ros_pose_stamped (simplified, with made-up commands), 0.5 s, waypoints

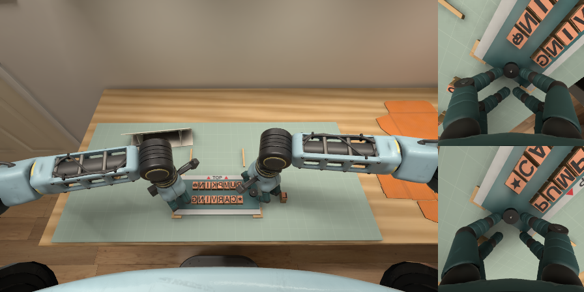R 348 -118 844, 0 0 -100, 81 59 0, 28, tips 19 -22 131, 19 22 131, -19 22 131, -19 -22 131. L 324 128 843, 0 1 -100, -80 -60 -1, 23, tips 18 20 129, 19 -19 130, -19 -9 127, -19 10 127. Base. Head 0 57. Camera 123 0 1430, 54 0 -84, 0 -100 0
right_pose: {position: {x: 0.3478, y: -0.1181, z: 0.8439}, orientation: {x: -0.451, y: -0.892, z: 0.002, w: 0.001}}
right_gripper: {position: 0.0281}
right_thumb: {thumb_x: 0.0186, thumb_y: -0.0223, thumb_z: 0.1314}
right_index: {index_x: 0.0186, index_y: 0.0221, index_z: 0.1309}
right_middle: {middle_x: -0.0186, middle_y: 0.0224, middle_z: 0.1307}
right_ring: {ring_x: -0.0186, ring_y: -0.0220, ring_z: 0.1313}
left_pose: {position: {x: 0.3245, y: 0.1284, z: 0.8428}, orientation: {x: -0.893, y: 0.449, z: -0.001, w: 0.003}}
left_gripper: {position: 0.0230}
left_thumb: {thumb_x: 0.0182, thumb_y: 0.0199, thumb_z: 0.1288}
left_index: {index_x: 0.0186, index_y: -0.0193, index_z: 0.1295}
left_middle: {middle_x: -0.0186, middle_y: -0.0087, middle_z: 0.1273}
left_ring: {ring_x: -0.0186, ring_y: 0.0105, ring_z: 0.1274}
base: {forward: 0.0000, left: 0.0000, turn_left: 0.000}
head: {pan: 0.000, tilt: 1.001}

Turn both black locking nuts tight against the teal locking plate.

right_pose: {position: {x: 0.3476, y: -0.1182, z: 0.8431}, orientation: {x: -0.452, y: -0.892, z: 0.002, w: 0.000}}
right_gripper: {position: 0.0070}
right_thumb: {thumb_x: 0.0185, thumb_y: -0.0151, thumb_z: 0.1306}
right_index: {index_x: 0.0186, index_y: 0.0166, index_z: 0.1301}
right_middle: {middle_x: -0.0186, middle_y: 0.0114, middle_z: 0.1304}
right_ring: {ring_x: -0.0186, ring_y: -0.0120, ring_z: 0.1303}
left_pose: {position: {x: 0.3241, y: 0.1282, z: 0.8415}, orientation: {x: -0.893, y: 0.450, z: 0.001, w: -0.003}}
left_gripper: {position: 0.0030}
left_thumb: {thumb_x: 0.0182, thumb_y: -0.0022, thumb_z: 0.1202}
left_index: {index_x: 0.0186, index_y: 0.0146, index_z: 0.1118}
left_middle: {middle_x: -0.0186, middle_y: 0.0195, middle_z: 0.1107}
left_ring: {ring_x: -0.0186, ring_y: -0.0186, ring_z: 0.1108}
base: {forward: 0.0000, left: -0.0001, turn_left: 0.000}
